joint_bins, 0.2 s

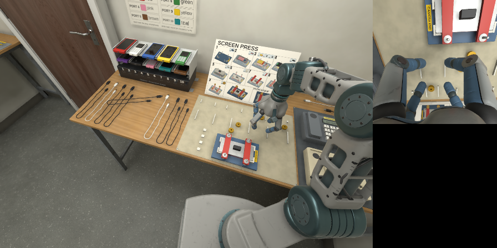R joints 65 -71 18 103 0 60 -25, 504 -109 98, -1 0 -100, 85 52 -1, 65, tips 0 -40 158, 42 0 158, 0 44 158, -43 0 158. Torso joints 530. Base. Camera 14 173 690, 59 8 -80, 13 -99 0

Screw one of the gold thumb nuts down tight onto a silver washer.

129 136 152 98 126 135 70 79 128 129 128 125 128 128 128 125 128 131 128 128 128 128 128 128
